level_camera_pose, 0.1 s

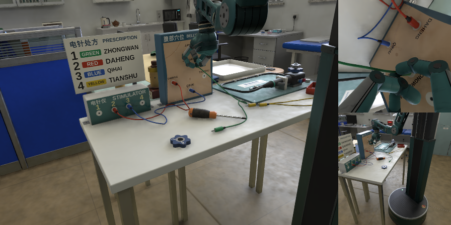R 85 205 904, -27 84 47, -42 -54 73, 16, tips 0 29 105, 9 5 137, -8 4 137. Base. Camera 348, -3 39 92, 100 7 0
R521551476473584547458446573016t500500500i500500500m500500500 B500500500

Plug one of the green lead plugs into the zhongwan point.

R521551477473584547458446573001i493495496m509495493
